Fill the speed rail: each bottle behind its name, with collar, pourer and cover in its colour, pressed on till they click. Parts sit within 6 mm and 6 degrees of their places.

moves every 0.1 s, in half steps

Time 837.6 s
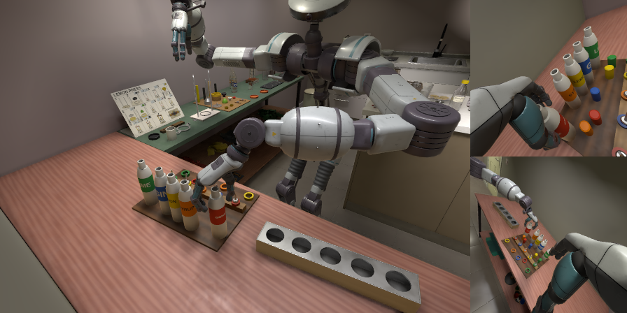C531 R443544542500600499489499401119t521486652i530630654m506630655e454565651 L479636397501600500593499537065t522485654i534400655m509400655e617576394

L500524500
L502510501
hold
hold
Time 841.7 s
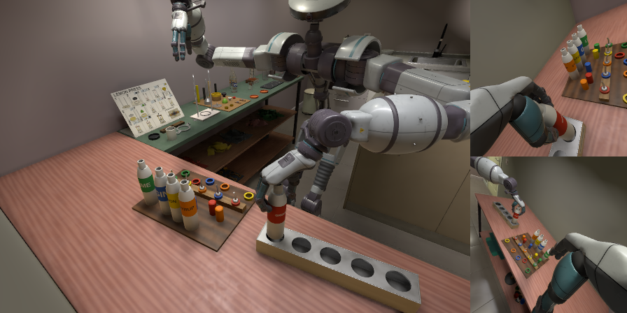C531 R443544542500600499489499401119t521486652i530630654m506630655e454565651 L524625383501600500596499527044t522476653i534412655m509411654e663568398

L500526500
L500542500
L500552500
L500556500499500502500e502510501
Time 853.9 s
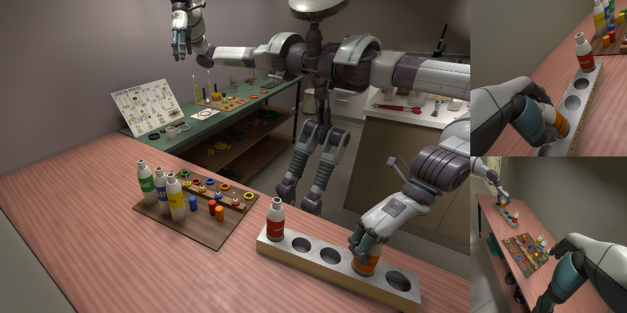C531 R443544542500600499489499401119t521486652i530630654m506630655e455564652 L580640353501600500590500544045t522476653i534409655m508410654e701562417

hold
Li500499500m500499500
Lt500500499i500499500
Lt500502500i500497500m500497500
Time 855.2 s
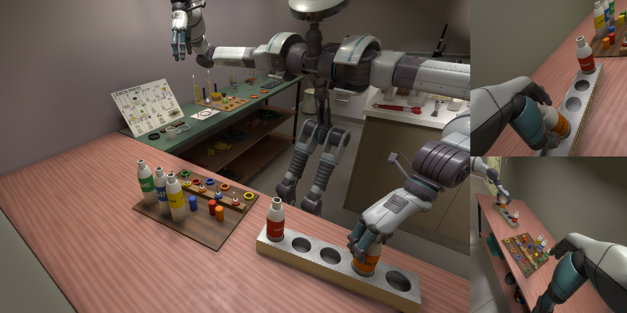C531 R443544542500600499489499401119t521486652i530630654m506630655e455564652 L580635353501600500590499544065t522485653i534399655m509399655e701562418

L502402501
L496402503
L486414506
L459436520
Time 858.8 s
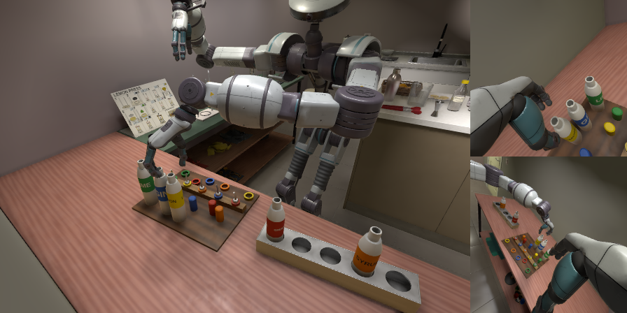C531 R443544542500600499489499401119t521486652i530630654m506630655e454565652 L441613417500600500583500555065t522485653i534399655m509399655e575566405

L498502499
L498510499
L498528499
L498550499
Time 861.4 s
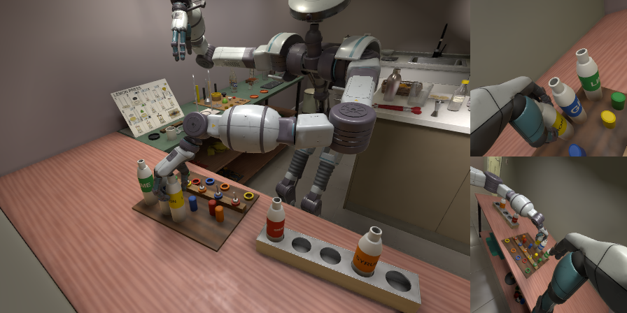C531 R443544542500600499489499401119t521486652i530630654m506630655e454565651 L441639417501600500583500555043t522474653i534411654m509410654e575578406

L509452491m499521493
L526446480m499520493
L550452463t503463489i498519495m499519494e549472473
L571464444t503466490i498518495m500517494e573476467
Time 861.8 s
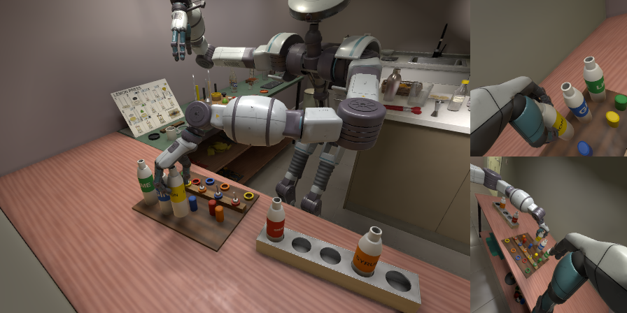C531 R442544542500600499489499401119t521486652i530630654m506630655e454565652 L446629413500600500583500555043t522475653i534411655m509411654e581573403

L585476433t503468491i498517496m500516495e587484465
L590484429t503469492i498516496e595492467
L591490431t502470492m499515495e595494472
L590490433e595492476
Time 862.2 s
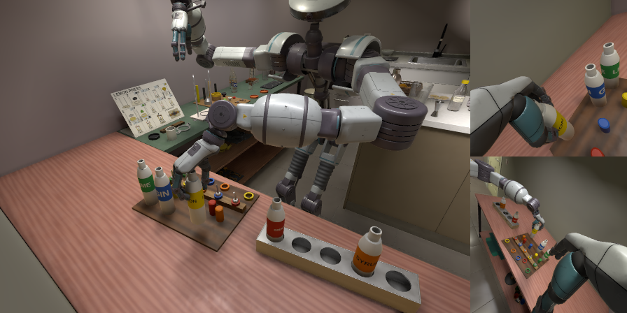C531 R443544542500600499489499401119t521486652i530630654m506630655e455564652 L465625399500600500583500555043t522475653i535411654m509411654e601571396

L590488433t502471493i498515497e595490481
L591488431e593492484
L591486431e593492489
L591486434501502498500e593492493
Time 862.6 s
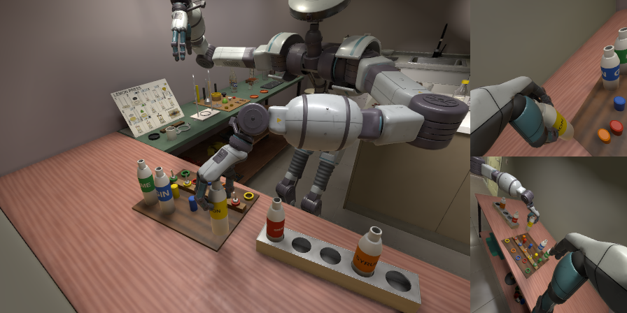C531 R443544542500600499489499401119t521486652i530630654m506630655e454565652 L484623385500600500583500555044t522475653i534411655m508411654e621569393

L591486434e593490498
L591490434t502470492e591492501
L591488436t503469492i497516496e588492504
L592488437e586492507
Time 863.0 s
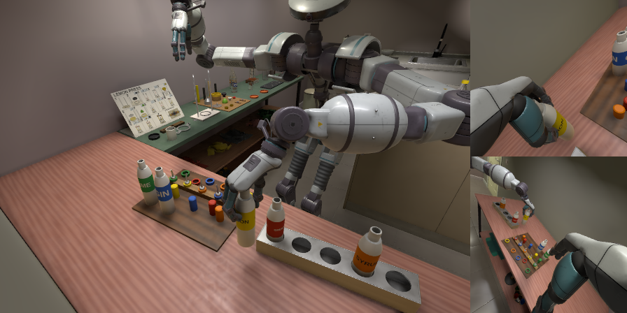C531 R443544542500600499489499401119t521486652i530630654m506630655e454565652 L504620372500600500584500555044t522475653i534411655m508411654e641568393

L596488439t503467491i498517496m500516495e584490511
L597486441e588490515
L599488449e585490518
L602488457
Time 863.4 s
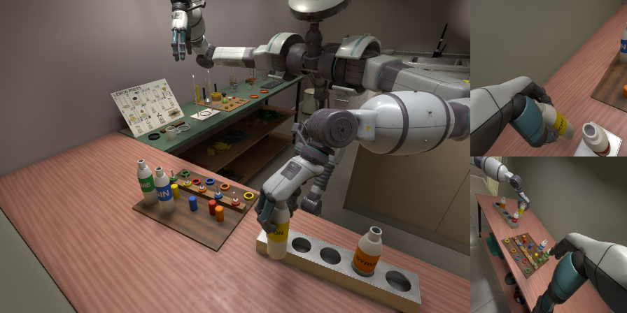C531 R443544542500600499489499401119t521486652i530630654m506630655e454565652 L525618360501600500584500555043t522475653i534411655m509411654e659566397

L607486471
L608488485
L607494505
L601500526
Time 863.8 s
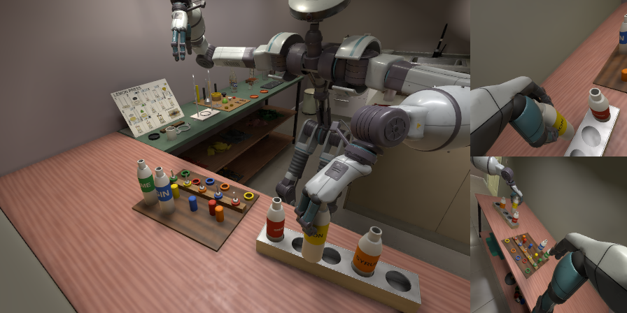C531 R443544542500600499489499401119t521486652i530630654m506630655e454565652 L548616357501600500584500555043t522475653i534411655m509411654e679564404

L584510533
L561528526
L535538515
L514536507
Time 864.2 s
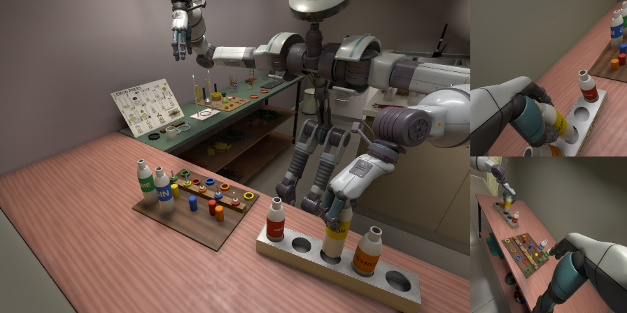C531 R443544543500600499489499401119t521486652i530630654m506630655e454565652 L562621363500600500584500555043t522475653i534411655m509411654e692563411

L502524501
hold
hold
hold
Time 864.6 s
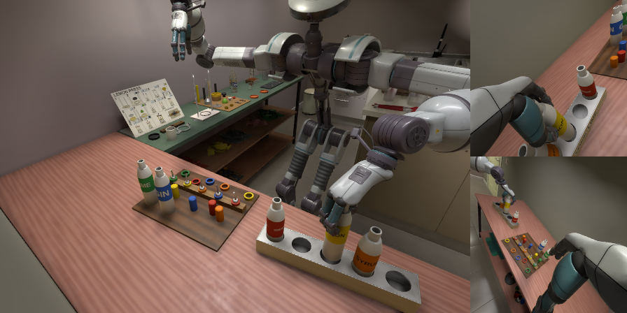C531 R443544542500600499489499401119t521486652i530630654m506630655e454565652 L562624363501600500584499555043t522475653i534411655m509411654e693563411

hold
L499504502
L496512503
L498518504
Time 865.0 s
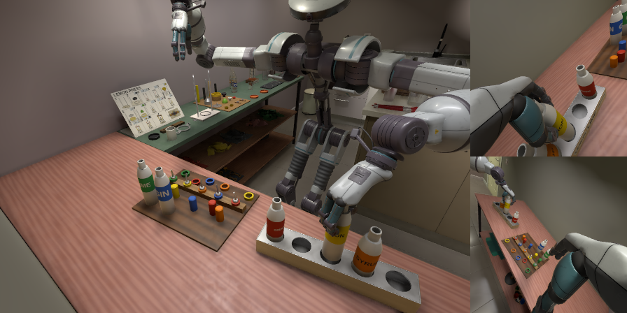C531 R443544542500600499489499401119t521486652i530630654m506630655e454565652 L562624363501600500584499555043t522475653i534411655m509411654e692563411

L499526502
L500540500
L500552500
L501556498
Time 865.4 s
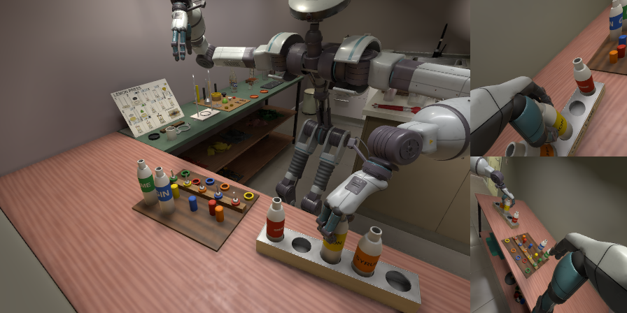C531 R443544542500600499489499401119t521486652i530630654m506630655e454565652 L562633363501600500584499555043t522475653i534411655m509411654e692565411

L500550500
L500530500
hold
hold
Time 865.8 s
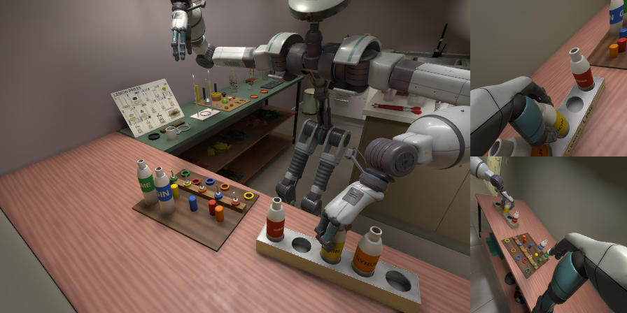C531 R443544542500600499489499401119t521486652i530630654m506630655e454565652 L562640363501600500584499555043t522475653i534411655m509411654e691566411

hold
L500504500t502475494i498513497m500512496
Lt501492499i499504499m500504499
Lt500501500i500499500m500499500
hold
Li500499500m500499500
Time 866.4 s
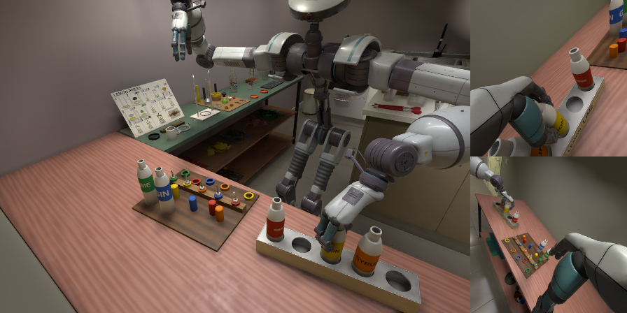C531 R443544542500600499489499401119t521486652i530630654m506630655e454565652 L562640363501600500584499555047t522477653i535409655m509409655e691566411

Lt500501500i500499500
Lt500502500i500497500m500497500
Lt500506500i500493500m500493500
Lt500508500i499491500m500490500
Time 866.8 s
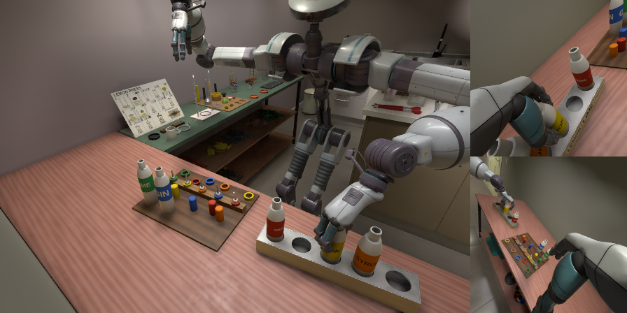C531 R443544542500600499489499401119t521486652i530630654m506630655e454565652 L562640363501600500584499555056t521481653i535404655m509404655e691566411

Lt500506500
Lm500496500
hold
L500496500
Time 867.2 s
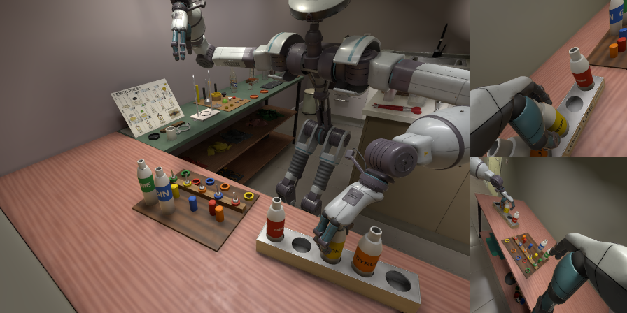C531 R443544542500600499489499401119t521486652i530630654m506630655e454565652 L562640363501600500584499555066t521485653i534399655m509399655e691566411

L500476500
L500450500
L500422500
L500404500
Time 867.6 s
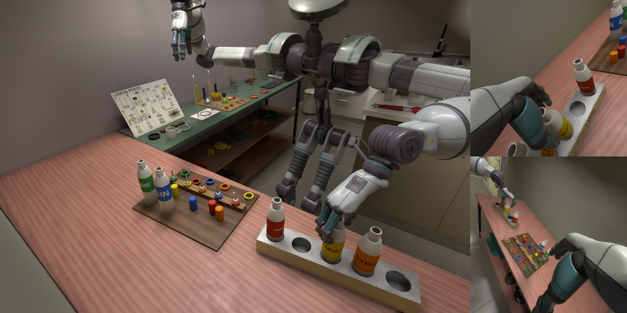C531 R443544542500600499489499401119t521486652i530630654m506630655e454565652 L562628363501600500584500555066t521485653i534399655m509399655e692565411

L496402503
L490412506500502500500
L464434518e477490484
L437454531501502498500
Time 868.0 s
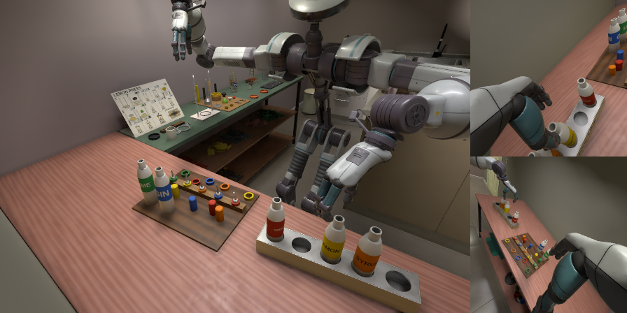C531 R443544542500600499489499401119t521486652i530630654m506630655e454565652 L557612366500600500584500554066t521485653i534399655m509399655e691562410

L414472542501504498500
L402488547500506500500
L401496549500506500500
L401496549500506500500e414502466
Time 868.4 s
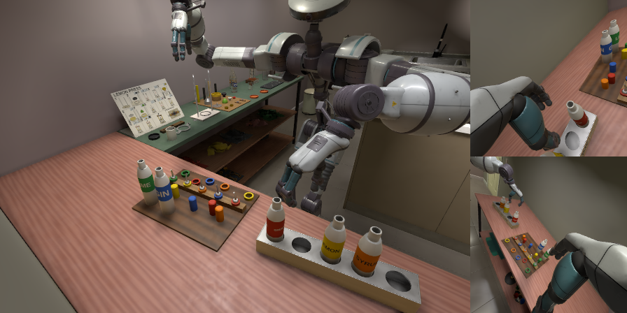C531 R442544542500600500489500401119t521486652i530630654m506630655e454565652 L537609375501600500586499551066t521485653i534399655m509399655e675563402

L403496550e412500469
L401496551499504502500e411500473
L401498551499506502500
L401498551500506500500
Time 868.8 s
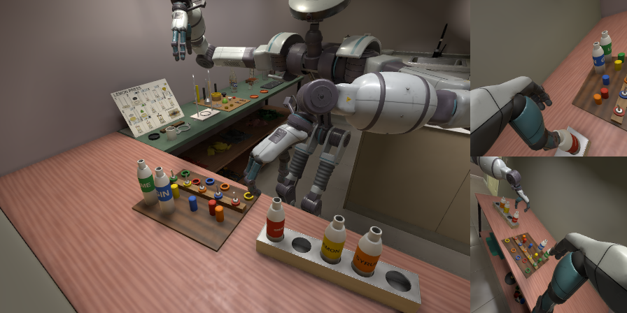C531 R443544542500600500489500401119t521486652i530630654m506630655e454565652 L515608385501600500588499547066t521485653i534399655m509399655e655563396

L401498549500506500500
L401496549499506502500e398500489
L403496550499506502500e403496493
L402496552499506502500e398496498
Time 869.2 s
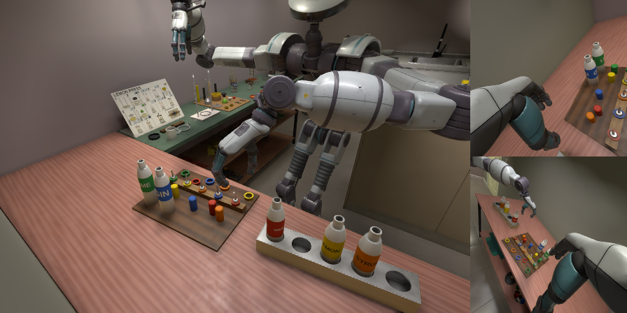C531 R443544542500600500489500401119t521486652i530630654m506630655e454565651 L494607395501600500590499544066t521485653i534399655m509399655e634564393

L403498550500504500500e398500502
L403498550500504500500e398500507
L401496551499506502500e400498512
L401498551499506502500e400498517
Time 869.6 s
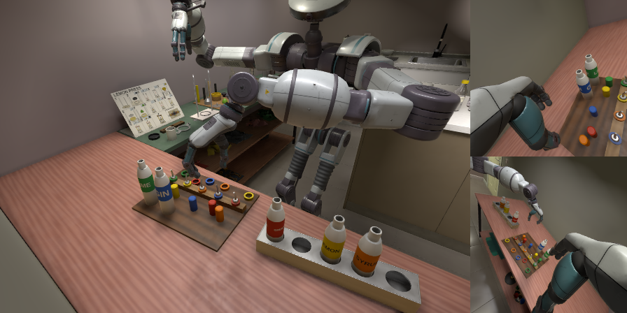C531 R443544542500600500489500401119t521486652i530630654m506630655e454564652 L473607406501600500592499540066t521485653i534399655m509399655e612563394

L401496549499506502500e400498521
L403496550499506502500e402498525
L402496552499506502500e402498529
L401496551499504502500e401496535
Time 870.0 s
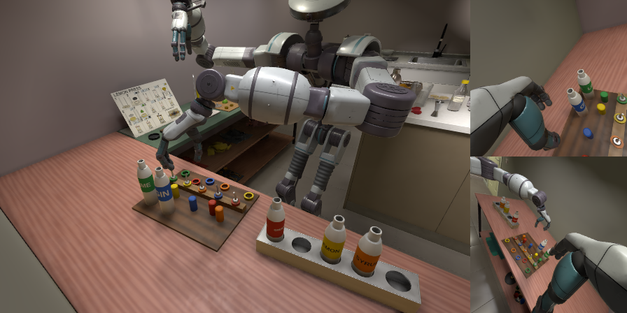C531 R443544542500600500489500401119t521486652i530630654m506630655e454565651 L452606416501600501593498536066t521485653i534399655m509399655e590563399

L401498549499504502500e403498541
L404500548499506502500e409498544
L415516544e418506542
L428530536499502502500e434514538
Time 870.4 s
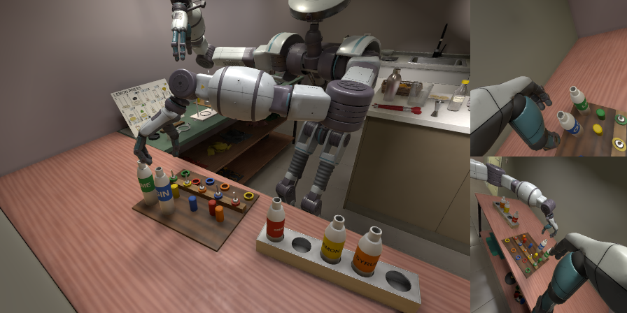C531 R443544542500600500489500401119t521486652i530630654m506630655e454565651 L432608426502600501594498533066t521485653i534399655m509399655e570562408

L456536520
L481534506
L498524499
hold
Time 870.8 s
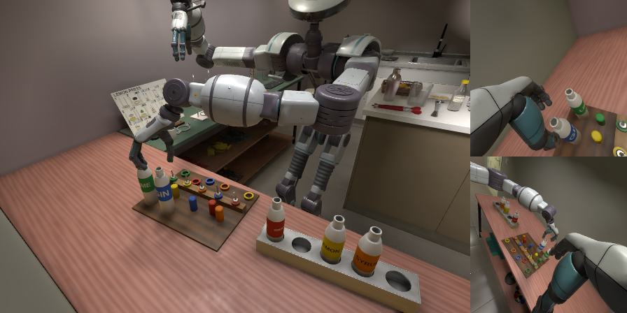C531 R443544542500600499489499401119t521486652i530630654m506630655e454565652 L428614427501600500594499533066t521485653i534399655m509399655e564566411

hold
hold
hold
hold
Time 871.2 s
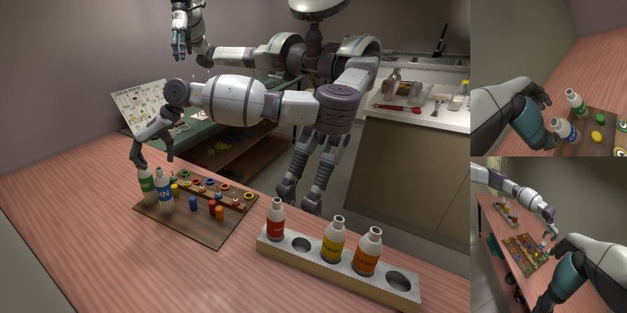C531 R443544542500600499489499401119t521486652i530630654m506630655e454564652 L428614427501600500594499533066t521485653i534399655m509399655e564566411

L500518500
L500538500
L500560500
L498568499e502530501
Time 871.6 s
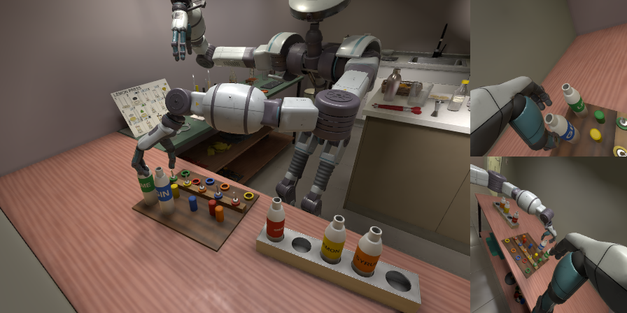C531 R443544542500600499489499401119t521486652i530630654m506630655e454564652 L428623427501600500594499533066t521485653i534399655m509399655e565570411

L498576499e502532501
L498572499e501532503
L500562500
L500544500
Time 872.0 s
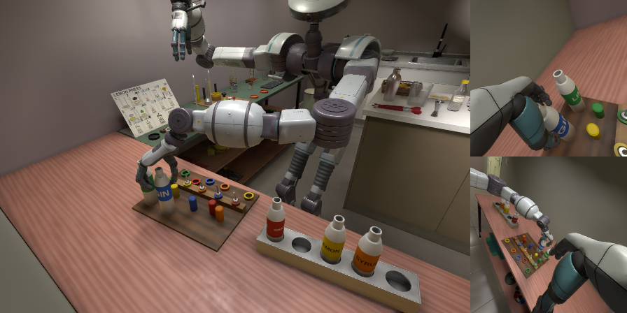C531 R443544542500600499489499401119t521486652i530630654m506630655e454565652 L427637427501600500594499533066t521485653i534399655m509399655e565577412

L502524501
hold
L500500500
hold
Lt500497500i500502500m500502500
Lt500493500i500505500m500505500
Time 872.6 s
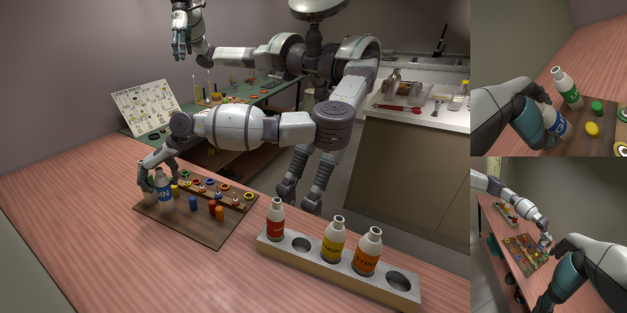C531 R443544542500600499489499401119t521486652i530630654m506630655e454565652 L428639427501600500594499533065t521485653i534400655m509399655e565579412

Lt500490500i500508500m500509500
Lt500489500i500510500m500511500
Lt500490500i500511500m500511500
Lt500494499i500503499m500502499
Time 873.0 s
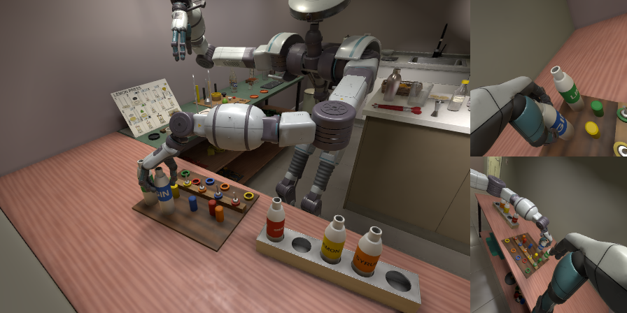C531 R443544542500600499489499401119t521486652i530630654m506630655e454565652 L428639427501600500594499533047t522476654i534409655m509409655e565578412

Lt502479495i499508498m500507497
Lt503464489i498514496m499514494
L500496500t504463489i498517496m499517494
L500478500t504462488i498522495m499521493
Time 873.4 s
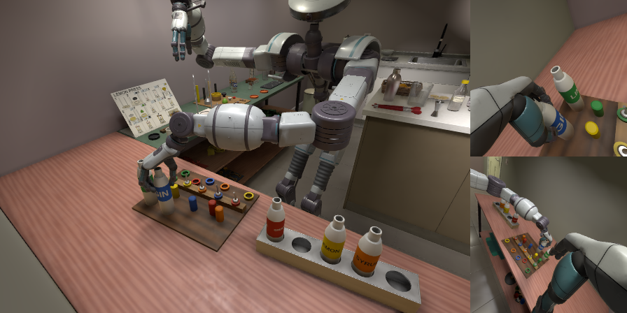C531 R443544542500600499489499401119t521486652i530630654m506630655e454565652 L428639427501600500594499533044t521473653i534408654m508408654e565579412

L504456497
L518438487t504462488
L536432473e533464474
L556438455500496500500e554464464
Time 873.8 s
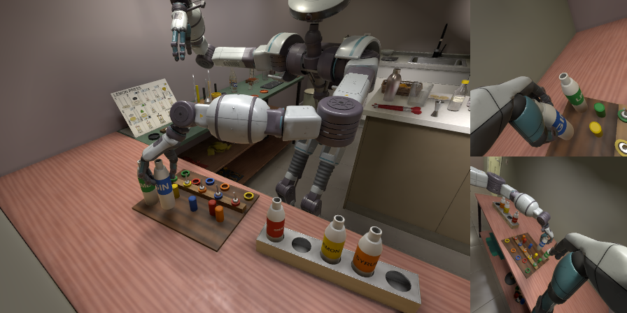C531 R442544542500600499489499401119t521486652i530630654m506630655e454565652 L431628425501600500594500533043t521473653i534410654m508409654e569573409

L573452440500494500500e572472460
L584468431501492498500t504463488i497519495m500518494e582484458
L585476429501492498500t504464489i497519496e587490461
L587488430501492498500e590494465
